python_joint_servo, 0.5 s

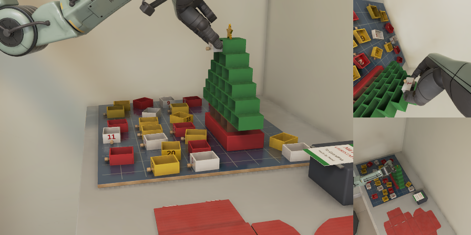R joints 20 34 88 47 -93 -106, 754 -74 262, 65 -3 -76, 4 100 0, 24, tips 20 26 149, 20 85 150, 8 54 75, -14 52 68. Torso joints 723. Base. Camera 460 -938 363, 22 93 -31, 97 -23 -1
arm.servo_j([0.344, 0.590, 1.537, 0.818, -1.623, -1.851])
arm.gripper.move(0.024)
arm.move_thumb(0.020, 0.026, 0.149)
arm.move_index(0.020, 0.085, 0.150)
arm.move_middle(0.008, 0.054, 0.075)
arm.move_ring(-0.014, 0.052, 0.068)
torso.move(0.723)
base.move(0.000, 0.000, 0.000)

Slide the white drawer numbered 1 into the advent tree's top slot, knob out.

arm.servo_j([0.344, 0.589, 1.538, 0.818, -1.623, -1.851])
arm.gripper.move(0.031)
arm.move_thumb(0.020, 0.021, 0.149)
arm.move_index(0.019, 0.090, 0.150)
